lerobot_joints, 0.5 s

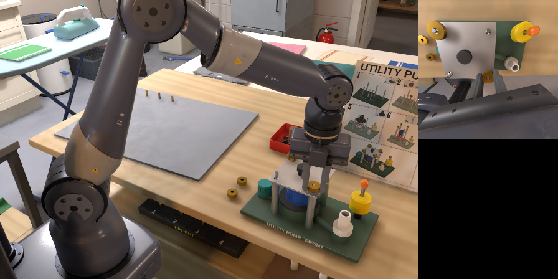R joints 49 33 81 0 66 -64, 370 -353 135, 0 0 -100, 26 -97 0, 24. Torso joints 487. Base. Camera -275 -528 651, 70 47 -53, 54 -84 -4
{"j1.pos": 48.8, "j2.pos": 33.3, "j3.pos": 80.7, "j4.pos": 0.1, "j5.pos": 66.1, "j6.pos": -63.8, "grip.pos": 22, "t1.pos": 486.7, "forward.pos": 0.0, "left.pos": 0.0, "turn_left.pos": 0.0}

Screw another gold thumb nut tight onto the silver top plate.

{"j1.pos": 48.8, "j2.pos": 33.2, "j3.pos": 81.0, "j4.pos": 0.0, "j5.pos": 65.7, "j6.pos": 4.8, "grip.pos": 0, "t1.pos": 486.6, "forward.pos": -0.1, "left.pos": 0.0, "turn_left.pos": 0.0}
